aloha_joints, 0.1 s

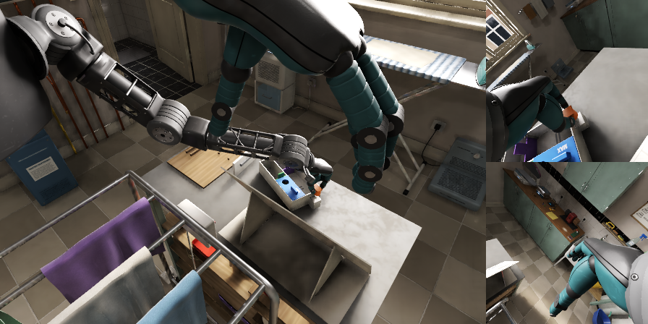R joints 111 13 -76 60 -109 91 -134, 658 -43 663, 0 0 -100, 100 0 0, 96, tips 15 -12 123, 21 106 124, 4 106 125, -13 107 122. L joints 34 14 0 52 -15 -59 49, 665 456 84, 1 0 -100, -65 -76 -1, 6, tips 15 -31 124, 16 -58 125, 7 -45 63, -10 -43 56. Torso joints 543. Base. Camera 697 -222 806, -29 67 -68, 93 37 -3
[0.588, 0.250, -0.009, 0.901, -0.263, -1.032, 0.863, 0.06, 0.015, -0.031, 0.124, 0.016, -0.058, 0.125, 0.007, -0.045, 0.063, -0.010, -0.043, 0.056, 1.939, 0.219, -1.323, 1.052, -1.897, 1.592, -2.346, 1.00, 0.015, -0.012, 0.123, 0.021, 0.106, 0.124, 0.004, 0.106, 0.125, -0.013, 0.107, 0.122, 0.543, 0.000, 0.000, 0.000]

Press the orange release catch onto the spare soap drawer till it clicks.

[0.579, 0.248, -0.011, 0.883, -0.294, -0.994, 0.910, 0.00, 0.017, -0.050, 0.118, 0.019, -0.040, 0.118, 0.007, -0.045, 0.063, -0.010, -0.043, 0.056, 1.939, 0.218, -1.323, 1.051, -1.897, 1.592, -2.346, 1.00, 0.015, -0.012, 0.123, 0.021, 0.106, 0.124, 0.004, 0.106, 0.125, -0.013, 0.107, 0.122, 0.543, 0.000, 0.000, 0.000]
